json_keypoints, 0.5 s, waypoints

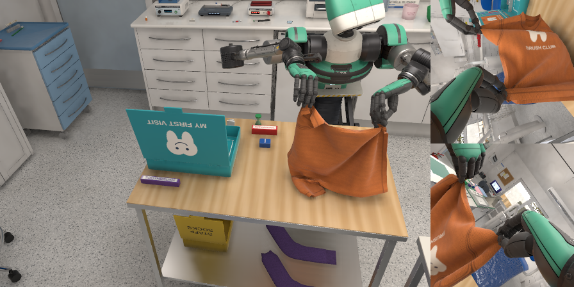R 623 -231 1118, 58 -7 -81, 77 37 52, 0, tips 18 53 118, 23 60 126, 4 54 125, -12 50 122, -27 52 110. L 716 -13 1101, 72 -9 -69, 14 99 1, 0, tips 20 -55 118, 21 -65 127, 4 -48 121, -12 -50 122, -28 -52 109. Base. Camera 1619 -419 1739, -78 -9 -62, -7 100 -6
{"right": {"points": [553.0, -222.4, 1214.7, 615.2, -234.4, 1112.3, 630.5, -227.0, 1122.7], "thumb": [17.7, 53.4, 118.5], "index": [22.7, 59.9, 126.2], "middle": [4.3, 54.3, 124.8], "ring": [-12.2, 50.3, 121.7], "little": [-27.3, 52.5, 109.5]}, "left": {"points": [630.0, -1.5, 1183.6, 717.4, -3.0, 1100.8, 714.6, -22.8, 1100.6], "thumb": [20.0, -55.3, 117.8], "index": [20.6, -65.3, 127.4], "middle": [4.2, -47.7, 121.4], "ring": [-12.2, -50.3, 121.7], "little": [-27.8, -52.3, 109.3]}, "base": [0.0, 0.0, 0.000]}

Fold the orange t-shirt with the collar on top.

{"right": {"points": [528.3, -206.0, 1181.8, 574.3, -216.6, 1071.0, 590.9, -208.9, 1079.0], "thumb": [20.7, 77.7, 101.9], "index": [19.2, 32.7, 113.2], "middle": [4.7, 44.8, 119.2], "little": [-27.2, 52.5, 109.5]}, "left": {"points": [590.5, 2.0, 1146.6, 667.6, 2.1, 1054.1, 664.4, -17.7, 1053.6], "thumb": [21.2, -78.5, 101.8], "index": [19.6, -32.5, 113.2], "middle": [4.6, -45.5, 120.0]}, "base": [0.0, 0.1, 0.000]}
